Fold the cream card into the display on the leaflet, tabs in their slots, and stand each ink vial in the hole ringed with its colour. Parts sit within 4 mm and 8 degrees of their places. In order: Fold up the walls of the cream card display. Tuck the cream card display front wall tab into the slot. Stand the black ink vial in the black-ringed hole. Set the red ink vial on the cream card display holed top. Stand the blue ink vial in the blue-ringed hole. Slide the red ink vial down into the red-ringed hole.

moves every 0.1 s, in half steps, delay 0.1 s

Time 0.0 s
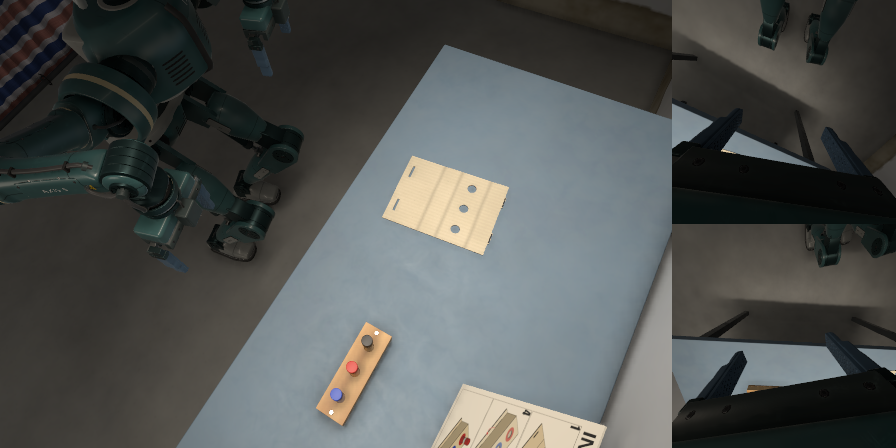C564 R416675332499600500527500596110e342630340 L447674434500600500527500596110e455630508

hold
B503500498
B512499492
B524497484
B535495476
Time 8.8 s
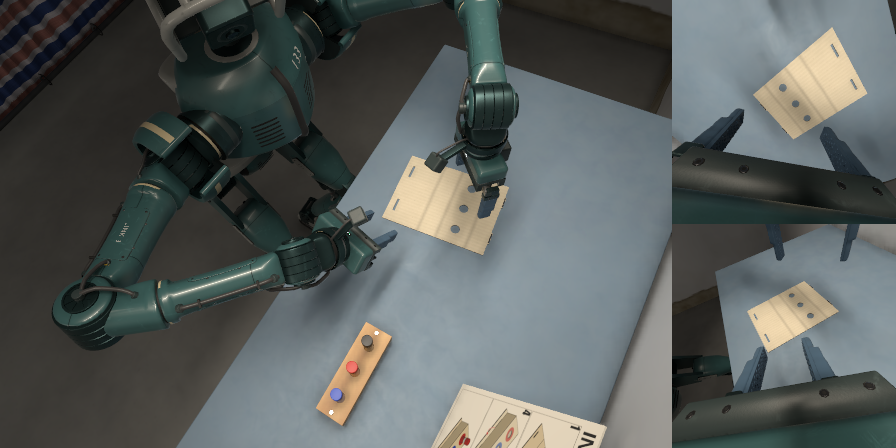C564 R497698346557562554569500427049e395651293 L542693356502600497472504596104e537642433

R526518525 L566528485499462498500
R526518525500500500491 L566528485497462500500
R526520525 L566528485497462500500
R526522525500500500491 L565530484499462498500
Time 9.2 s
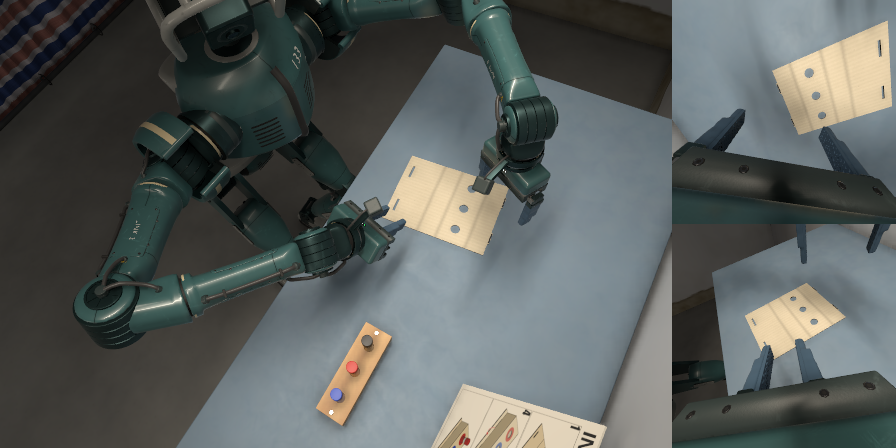C564 R503702351557562554569500428031e404649294 L556700353503600497446504584104e536647428

R525528524 L562534486499462498500
R524534525500500500493 L556536488498462497500
R522540523 L547542490496462498500
R520546520 L538550491497462500500
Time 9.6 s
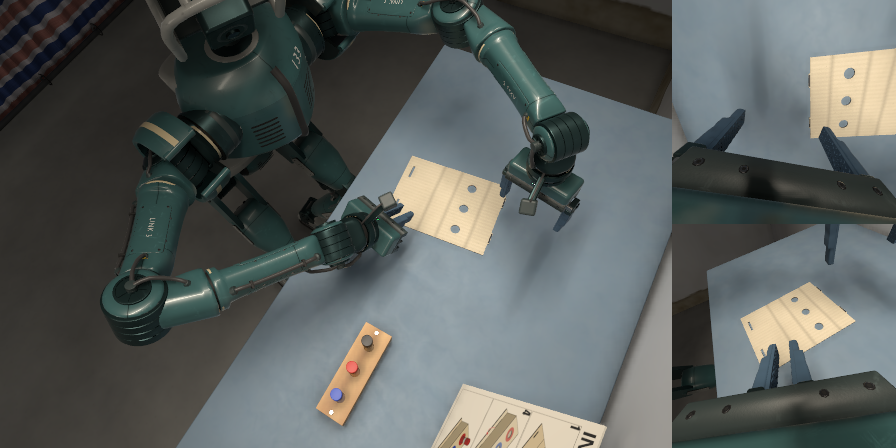C564 R508709356557562554569500428016e414649294 L568708350505600496424506565104e535654421

R515550514 L528558494499462498500
R509548508 L519560496499464498500
R502530503 L510538497499478498500
R500510500500502500497
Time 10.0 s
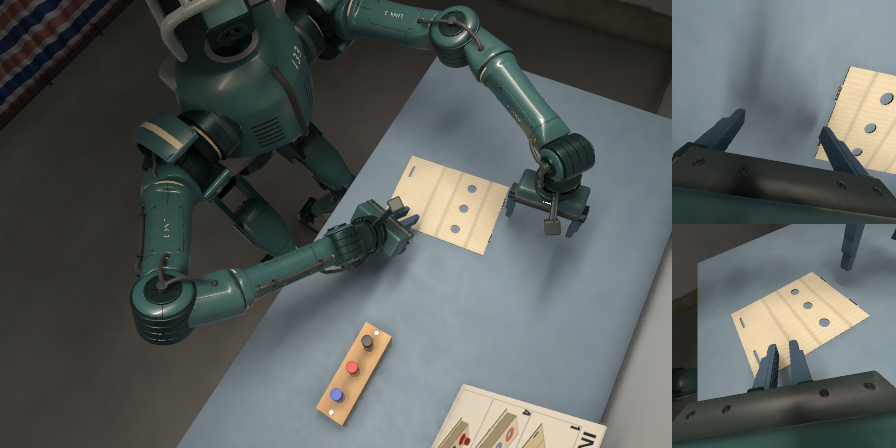C564 R510718358557562554569501428016e420652295 L573719349506600497411507545104e534660418

hold
hold
hold
hold
R498516511500498500500 L497518510
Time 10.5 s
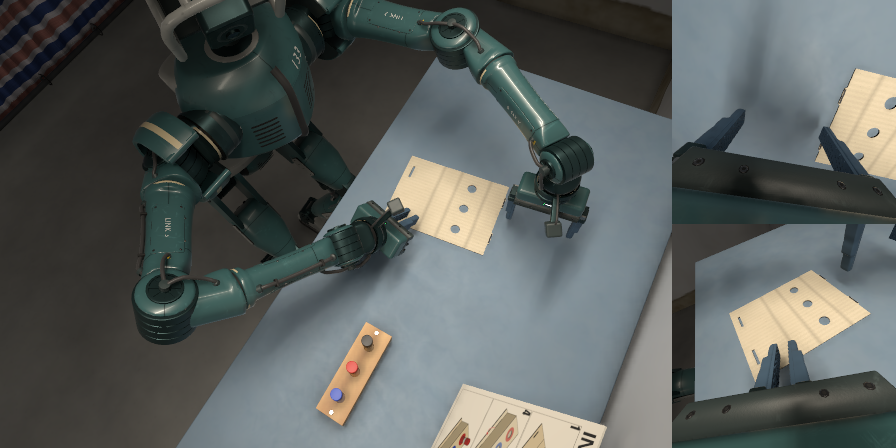C564 R510718358557562554568501427013e420651295 L573719349507600497411507545104e534660418

R497534520 L495538516
R498542517500498500500 L495542516
R500538507 L493532508
R499536498 L491520504
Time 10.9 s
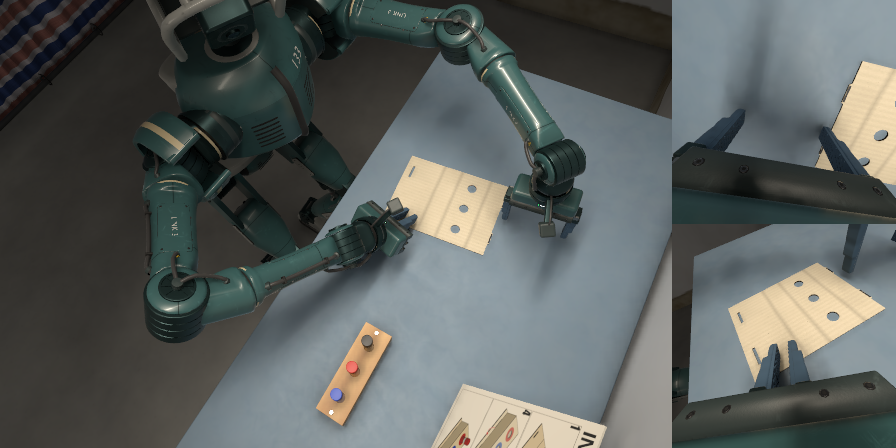C564 R510725362556562555569500428013e424654295 L572725352507600497411507545104e537662422

R494542495 L491510504
R491544494 L491508504
L491506504
R490544497 L492500503
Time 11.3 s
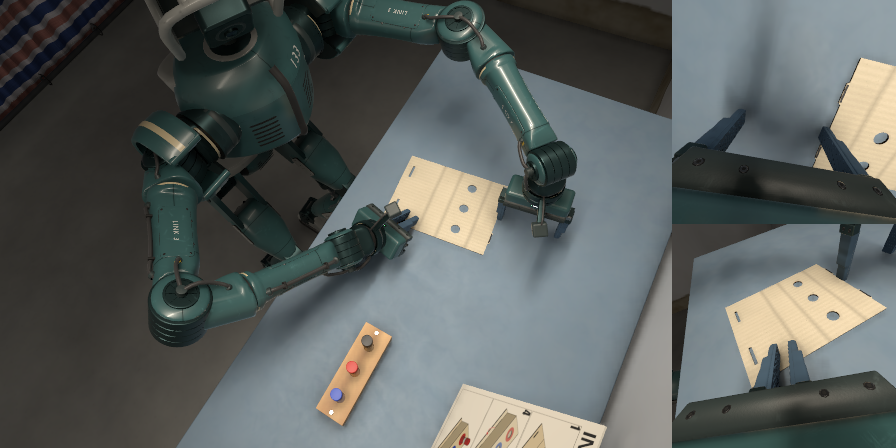C564 R510725361559558556569498428013e422657294 L570726353507600496411508545102e538661424

L492492503
L493484500
L493486498e496486498
L495498496
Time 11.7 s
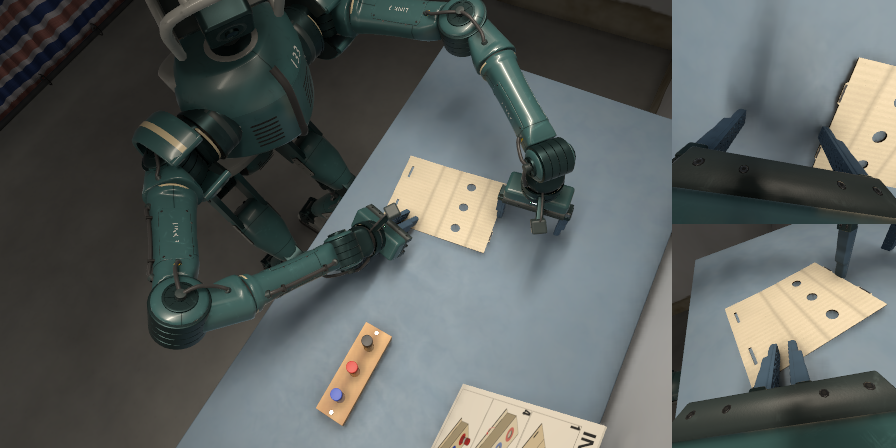C564 R510725361560558556569499428013e422658294 L570724353508600496411509545102e538659425

L496508495
L502514493
L507512492
L507512492
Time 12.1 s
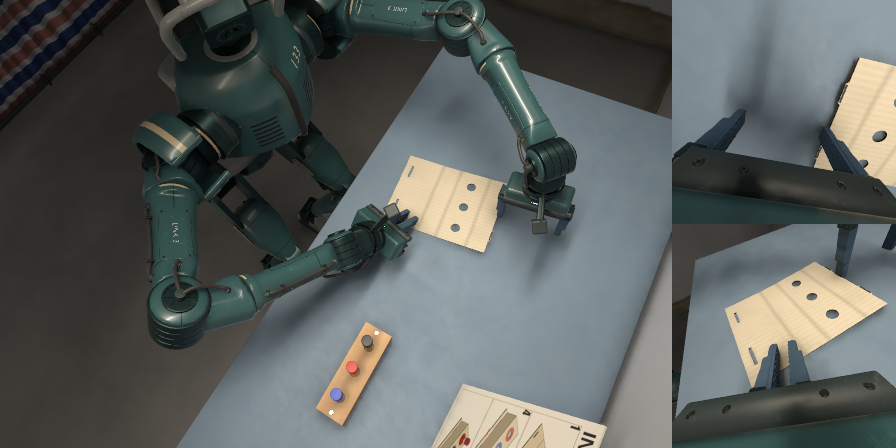C564 R510725361560558556569499428013e422658294 L570725353507600497411508545104e538661423

L502512496
L496510501
L491508504
L491508504
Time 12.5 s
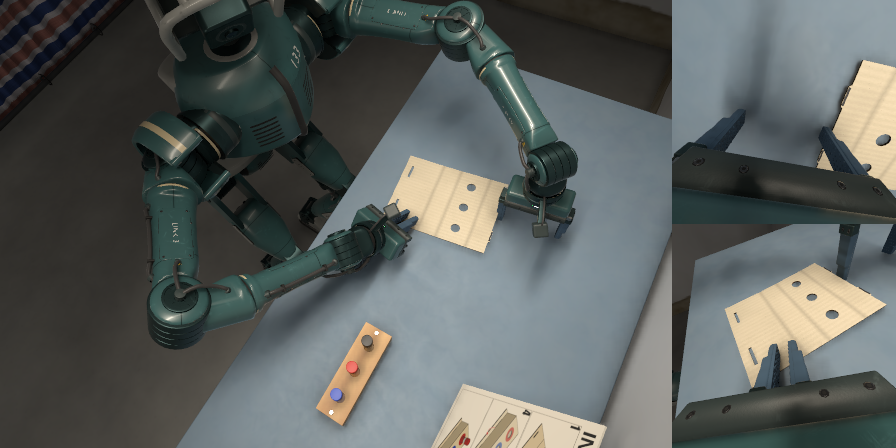C564 R510725361560558556569499428013e422658294 L570726353507600497411508545103e538661424

hold
hold
L494492502502500503500
L494476505502498503500
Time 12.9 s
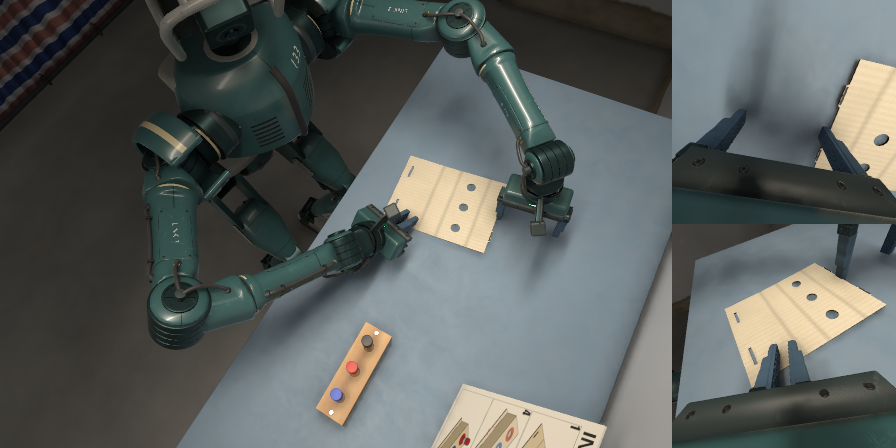C564 R510725361560558556569499428013e422658294 L570726353507600496411508545101e538660424

L492462503
L488460504
L486456505
L482454506
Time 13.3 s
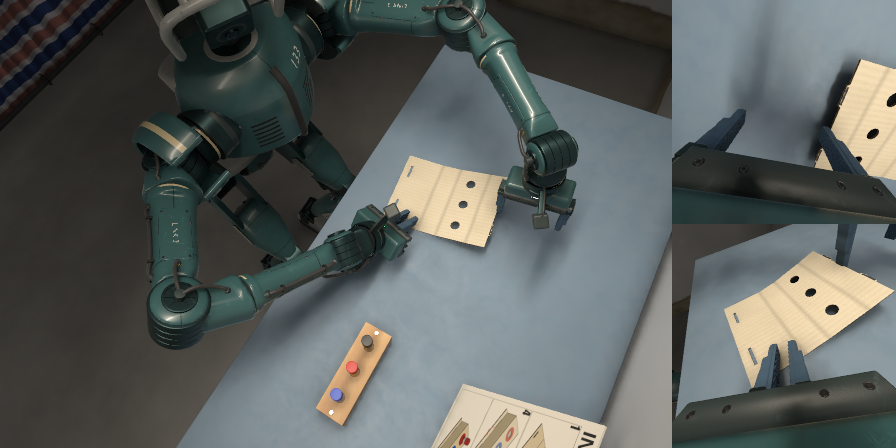C564 R510725361560558556569499428013e422658294 L569718354507600497410508544102e538655426

L476450511
L470444513
L460442517501500502500
L454444522
